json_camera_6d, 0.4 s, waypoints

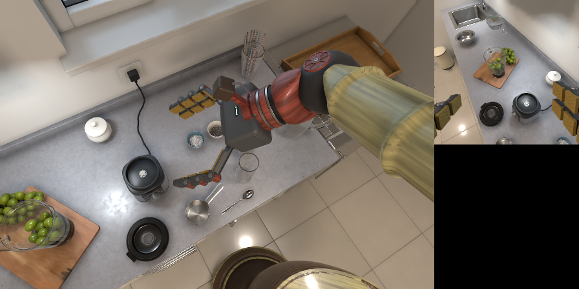R -75 4 504, -80 30 52, -6 -90 43, 132. Camera 964, 4 -39 -92
{"arm": {"position": [-0.075, 0.004, 0.504], "rotation": [-0.603, -0.313, -0.734, -0.058, -0.900, 0.432], "gripper": 0.132}}

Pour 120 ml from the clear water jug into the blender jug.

{"arm": {"position": [-0.076, 0.021, 0.545], "rotation": [-0.602, -0.313, -0.735, -0.058, -0.900, 0.431], "gripper": 0.132}}
